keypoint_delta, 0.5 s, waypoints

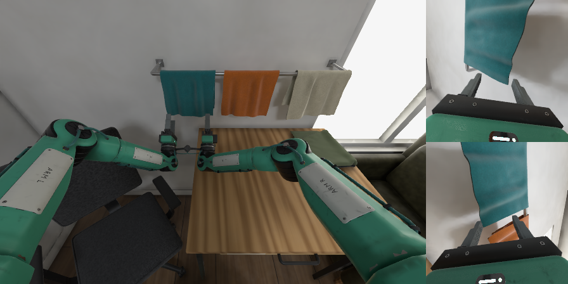R -25 441 657, 0 -58 82, 1 -82 -58, 69. L -201 445 660, 1 -57 82, 1 82 57, 70. Base. Head 0 41. Camera 1452, 0 66 75, 100 0 0

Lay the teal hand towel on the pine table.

R505501561499498500500499500 L496495559501500500502500499 B500500500
